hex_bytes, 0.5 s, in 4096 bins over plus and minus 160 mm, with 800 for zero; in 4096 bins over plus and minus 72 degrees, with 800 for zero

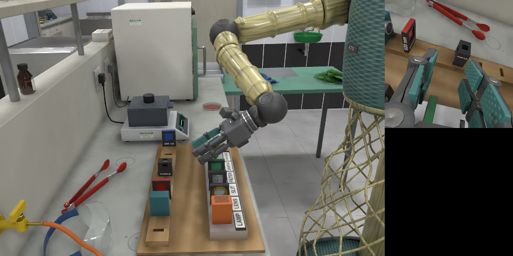R 14 455 853, -84 55 0, -1 0 100, 41. Camera 580, -1 41 91, 100 3 0

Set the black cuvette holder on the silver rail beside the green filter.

A68955ADC7FB7F47FCA20
